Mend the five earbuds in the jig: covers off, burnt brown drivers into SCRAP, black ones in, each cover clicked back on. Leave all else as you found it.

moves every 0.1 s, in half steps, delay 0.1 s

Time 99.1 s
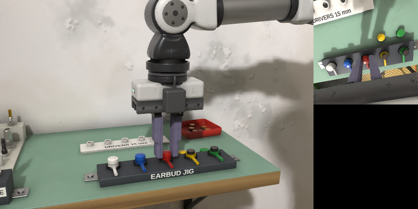C515 R505555367500600500596500527017e594491381

hold
R500512502
R500498502
R500496500
R498494500
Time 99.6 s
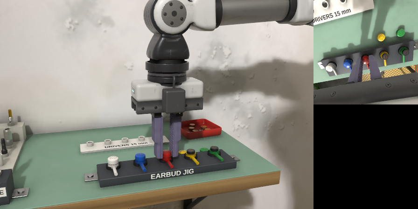C515 R505555367500600500596500527017e594491381

hold
hold
R500494502500500500510
R500494502500500500509
hold
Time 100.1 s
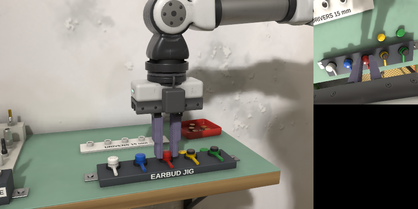C515 R505554367500600500596500527021e594491381

R500496500
hold
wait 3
R500486500
R501474502
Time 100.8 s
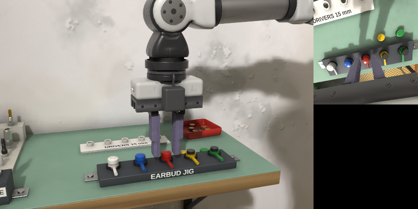C515 R505554367500600500596500527026e594490381

R512476517e516484492
R524488537
R535504553
R538518556
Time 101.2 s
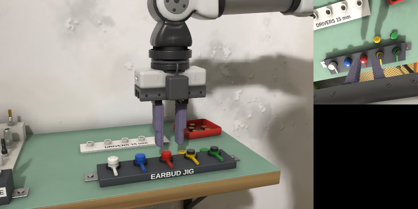C515 R508550372500600500596500527026e599489379

R531530544
R518534527502500500500
R505524512
hold
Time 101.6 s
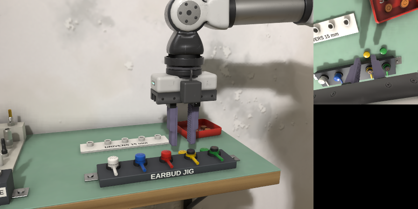C515 R513556380500600500596500527026e603493379

hold
hold
R502516500
R504528501e502506500
R502524499
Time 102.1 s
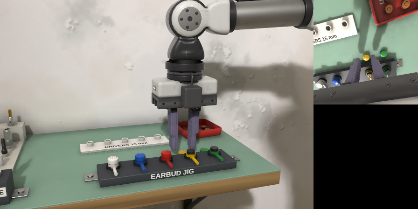C515 R513558380500600500596500527026e603494379

hold
R500502500
hold
hold
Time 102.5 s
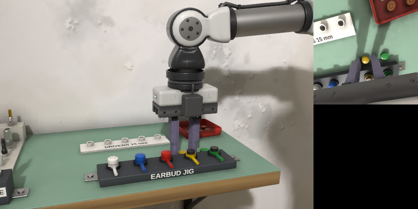C515 R513560380500600500596500527026e604494379

hold
R500498500500500500474
hold
R500500500
hold
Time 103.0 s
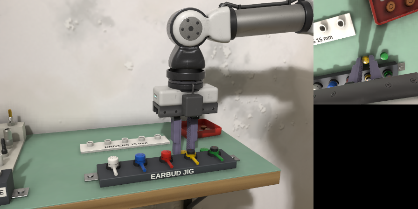C515 R514560380500600500596500527017e604494379

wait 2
R498484500
R499466496
R504452482
R510454465
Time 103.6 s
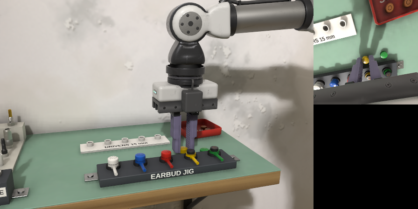C515 R513556380500600500596500527017e604492378

R511470453
R512490451e506488493
R508506467498500500500e503496497
R503512486e504500499
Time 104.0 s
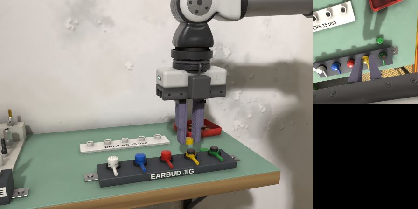C515 R516551371500600501596500527017e606489377

R500510498
hold
hold
R500506502
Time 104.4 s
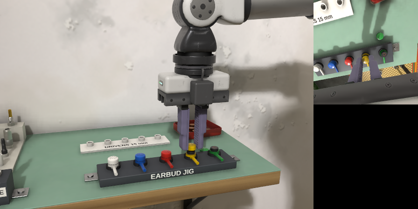C515 R516552370500600500596500527017e606489377

R500512502
R500518502
R500520500
R500522500
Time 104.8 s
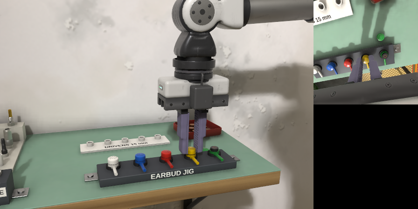C515 R516554370500600500596500527017e606491377

R500528500
R500530500
hold
hold
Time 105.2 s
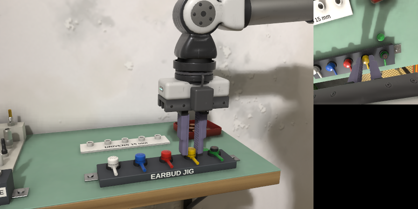C515 R516555370500600501596500527017e606491377

hold
R500510500
R500498500
R500494500
hold
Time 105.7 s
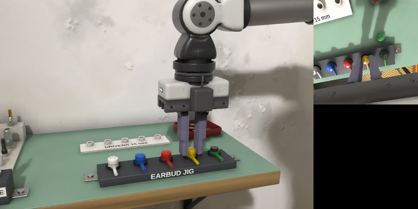C515 R516555370500600500596500527017e606491377

hold
R500494500500500500510
R500494500500500500509
hold
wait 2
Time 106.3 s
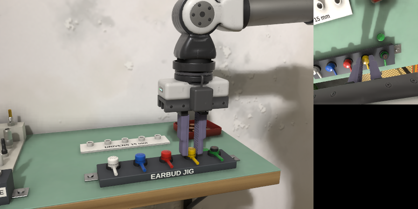C515 R516554370500600500596500527025e606491377

hold
hold
hold
R500486500
R501474502
